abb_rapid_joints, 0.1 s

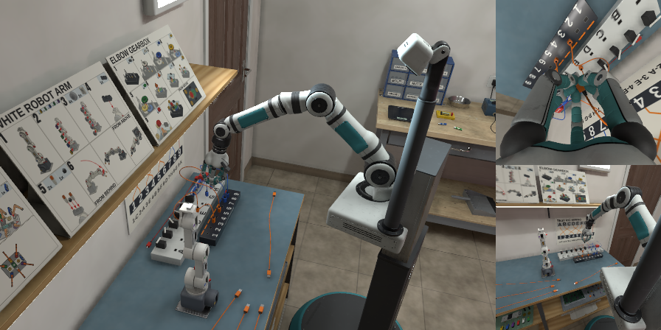R joints -18 41 81 6 50 9, 682 232 248, 12 13 -98, 99 9 13, 15, tips 0 -12 144, 11 -3 144, 13 11 146, -13 11 146, -12 -3 144. Torso joints 727. Base. Camera -232 1455 1289, 44 -72 -53, -84 -54 5
MoveAbsJ [-18.5,40.5,81.2,6.4,49.5,9.2], vmax, fine, tool0;
g_MoveTo 15.1;
Set_thumb [0.0,-12.2,144.5];
Set_index [10.9,-3.2,143.9];
Set_middle [13.2,10.8,145.7];
Set_ring [-13.5,11.0,145.6];
Set_little [-11.7,-3.4,143.6];
Set_torso [726.7];
Set_base [0.0,0.0,0.0];

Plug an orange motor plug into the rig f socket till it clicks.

MoveAbsJ [-15.8,42.7,79.9,5.6,42.8,2.2], vmax, fine, tool0;
g_MoveTo 0.1;
Set_thumb [0.0,-12.6,144.7];
Set_index [11.0,-3.4,144.0];
Set_middle [6.9,9.6,143.8];
Set_ring [-7.4,9.7,143.7];
Set_little [-11.3,-3.9,143.6];
